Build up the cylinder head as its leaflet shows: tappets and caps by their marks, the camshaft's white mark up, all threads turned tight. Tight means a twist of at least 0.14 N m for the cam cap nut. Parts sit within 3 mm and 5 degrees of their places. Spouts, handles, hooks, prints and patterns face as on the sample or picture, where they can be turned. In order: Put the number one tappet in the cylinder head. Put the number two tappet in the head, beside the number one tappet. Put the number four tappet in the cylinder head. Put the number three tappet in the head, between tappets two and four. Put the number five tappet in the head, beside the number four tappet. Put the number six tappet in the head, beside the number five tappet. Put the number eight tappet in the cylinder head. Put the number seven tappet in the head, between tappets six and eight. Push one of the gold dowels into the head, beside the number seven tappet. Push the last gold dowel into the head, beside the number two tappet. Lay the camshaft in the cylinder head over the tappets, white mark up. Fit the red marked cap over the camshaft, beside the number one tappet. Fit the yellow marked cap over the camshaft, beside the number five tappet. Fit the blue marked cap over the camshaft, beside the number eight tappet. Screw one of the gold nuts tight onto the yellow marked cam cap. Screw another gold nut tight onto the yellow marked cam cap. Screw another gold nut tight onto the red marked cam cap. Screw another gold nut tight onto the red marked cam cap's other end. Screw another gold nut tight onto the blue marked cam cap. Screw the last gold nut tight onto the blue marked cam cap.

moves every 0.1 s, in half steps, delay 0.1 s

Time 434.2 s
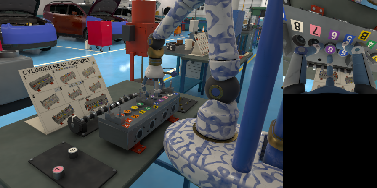C521 R516584480499600500422499437040t500473647i524514646m476514647e558470431

R468418469500498500500
R448430449500492500500
R430452435500484502500
R421470426502478504500
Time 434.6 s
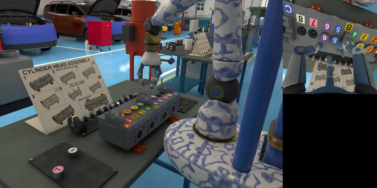C521 R510569474499600500424500435043t500471647i525514647m474514647e564469424

R417482421502478504500
R417490421502478504500
R417496423500478504500
R417498423500478504500
